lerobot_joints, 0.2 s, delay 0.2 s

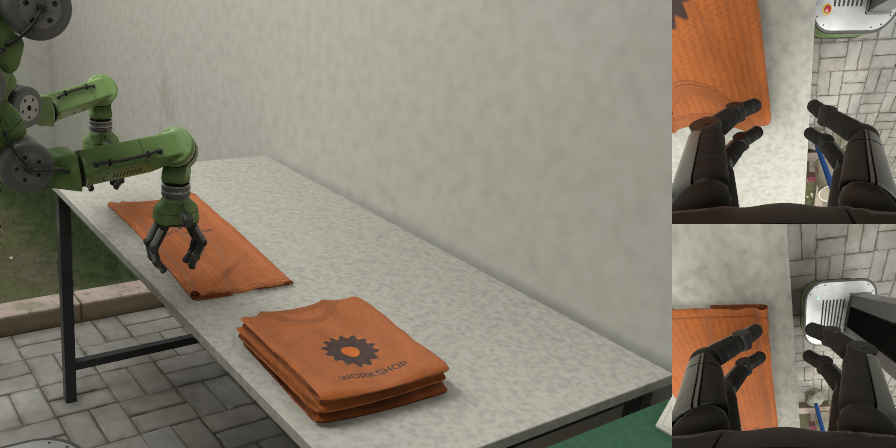R joints -5 -40 56 81 140 119 -34, 358 -175 85, 0 0 -100, -100 3 0, 47, tips 18 -31 146, 18 32 146, -18 31 147, -18 -31 146. L joints 36 -28 62 60 38 -116 0, 366 405 86, 0 0 -100, -100 4 0, 50, tips 19 33 147, 18 -33 146, -18 -33 147, -18 33 146. Torso joints 833. Base. Camera -218 -1695 775, 51 79 -34, 85 -51 8
{"right_j1.pos": -4.6, "right_j2.pos": -40.4, "right_j3.pos": 55.7, "right_j4.pos": 81.1, "right_j5.pos": 139.7, "right_j6.pos": 118.8, "right_j7.pos": -33.8, "right_grip.pos": 37, "right_thumb_x.pos": 18.2, "right_thumb_y.pos": -31.3, "right_thumb_z.pos": 146.1, "right_index_x.pos": 18.4, "right_index_y.pos": 31.6, "right_index_z.pos": 146.1, "right_middle_x.pos": -18.4, "right_middle_y.pos": 30.9, "right_middle_z.pos": 146.8, "right_ring_x.pos": -18.4, "right_ring_y.pos": -31.2, "right_ring_z.pos": 146.3, "left_j1.pos": 36.1, "left_j2.pos": -27.9, "left_j3.pos": 61.7, "left_j4.pos": 60.4, "left_j5.pos": 38.5, "left_j6.pos": -115.5, "left_j7.pos": 0.3, "left_grip.pos": 40, "left_thumb_x.pos": 18.7, "left_thumb_y.pos": 33.2, "left_thumb_z.pos": 146.6, "left_index_x.pos": 18.4, "left_index_y.pos": -33.2, "left_index_z.pos": 146.5, "left_middle_x.pos": -18.4, "left_middle_y.pos": -33.5, "left_middle_z.pos": 146.5, "left_ring_x.pos": -18.4, "left_ring_y.pos": 33.4, "left_ring_z.pos": 146.2, "t1.pos": 833.0, "forward.pos": 0.0, "left.pos": 0.0, "turn_left.pos": 0.0}

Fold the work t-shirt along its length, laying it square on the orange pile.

{"right_j1.pos": -7.9, "right_j2.pos": -39.6, "right_j3.pos": 55.6, "right_j4.pos": 80.9, "right_j5.pos": 139.1, "right_j6.pos": 119.8, "right_j7.pos": -28.9, "right_grip.pos": 49, "right_thumb_x.pos": 18.2, "right_thumb_y.pos": -39.2, "right_thumb_z.pos": 146.7, "right_index_x.pos": 18.4, "right_index_y.pos": 39.3, "right_index_z.pos": 146.3, "right_middle_x.pos": -18.4, "right_middle_y.pos": 38.4, "right_middle_z.pos": 146.8, "right_ring_x.pos": -18.4, "right_ring_y.pos": -38.2, "right_ring_z.pos": 147.3, "left_j1.pos": 34.4, "left_j2.pos": -27.6, "left_j3.pos": 62.2, "left_j4.pos": 59.7, "left_j5.pos": 38.4, "left_j6.pos": -115.3, "left_j7.pos": -0.1, "left_grip.pos": 49, "left_thumb_x.pos": 18.7, "left_thumb_y.pos": 39.3, "left_thumb_z.pos": 146.6, "left_index_x.pos": 18.4, "left_index_y.pos": -39.2, "left_index_z.pos": 146.5, "left_middle_x.pos": -18.4, "left_middle_y.pos": -39.5, "left_middle_z.pos": 146.5, "left_ring_x.pos": -18.4, "left_ring_y.pos": 39.4, "left_ring_z.pos": 146.2, "t1.pos": 840.7, "forward.pos": -0.1, "left.pos": -0.1, "turn_left.pos": 0.0}
